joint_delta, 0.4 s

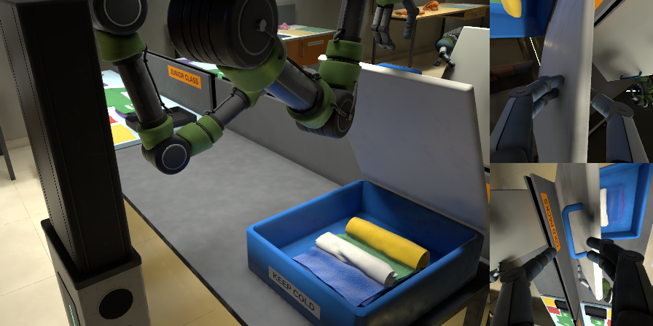R joints -16 49 113 -18 -108 -172, 639 -101 1455, 26 -1 -97, -96 9 -25, 46, tips 0 -32 146, 12 31 147, -12 31 147. L joints 0 7 111 30 -34 -150, 668 89 1264, 58 -73 -37, 81 43 40, 23, tips 0 18 144, 12 -19 146, -12 -25 147. Torso joints 818. Base. Camera -266 -772 1644, 51 75 -42, 82 -58 -4

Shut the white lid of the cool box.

R513513424539502499493t500502500i500497500m500497500 L499502495496503503485t500495498i500503499m500507499 B500500500
